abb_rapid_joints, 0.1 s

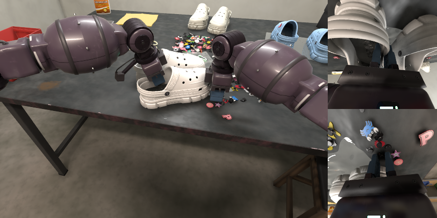R joints 102 32 -48 63 61 -97 -46, 847 -48 21, 0 -1 -100, -100 -4 0, 16. L joints 101 60 -60 89 73 -69 -9, 841 151 62, 31 -22 -92, 85 50 16, 12. Torso joints 75. Camera 338 18 403, 72 16 -68, 22 -98 0
T_ROB_R: MoveAbsJ [101.8,31.8,-48.2,63.3,61.0,-97.2,-46.4], vmax, fine, tool0;
T_ROB_R: g_MoveTo 16.2;
T_ROB_L: MoveAbsJ [100.6,59.7,-60.1,89.0,73.4,-68.6,-9.0], vmax, fine, tool0;
T_ROB_L: g_MoveTo 12.2;
Set_torso [75.3];

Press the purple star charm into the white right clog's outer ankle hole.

T_ROB_R: MoveAbsJ [101.8,31.7,-48.2,63.3,61.0,-97.2,-46.5], vmax, fine, tool0;
T_ROB_R: g_MoveTo 16.4;
T_ROB_L: MoveAbsJ [100.4,60.0,-60.1,89.6,73.2,-68.4,-9.3], vmax, fine, tool0;
T_ROB_L: g_MoveTo 0.4;
